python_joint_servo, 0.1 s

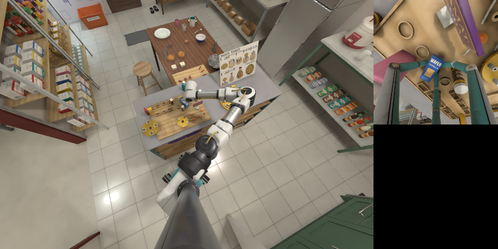R joints 77 93 -97 122 74 -62 -59, 432 -508 27, 19 1 -98, -3 100 0, 35, tips 0 -29 199, 17 12 198, -18 12 198. Torso joints 401. Base. Head -50 68. Camera 24 -55 1041, 24 -28 -93, -76 -65 0
arm.servo_j([1.351, 1.630, -1.696, 2.123, 1.283, -1.090, -1.037])
arm.gripper.move(0.035)
arm.move_thumb(0.000, -0.029, 0.199)
arm.move_index(0.017, 0.012, 0.198)
arm.move_middle(-0.018, 0.012, 0.198)
torso.move(0.401)
base.move(0.000, 0.000, 0.000)
head.move(-0.865, 1.186)

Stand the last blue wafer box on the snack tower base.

arm.servo_j([1.353, 1.632, -1.694, 2.125, 1.285, -1.093, -1.037])
arm.gripper.move(0.020)
arm.move_thumb(0.000, -0.017, 0.196)
arm.move_index(0.016, 0.002, 0.197)
arm.move_middle(-0.016, 0.003, 0.196)
head.move(-0.864, 1.186)
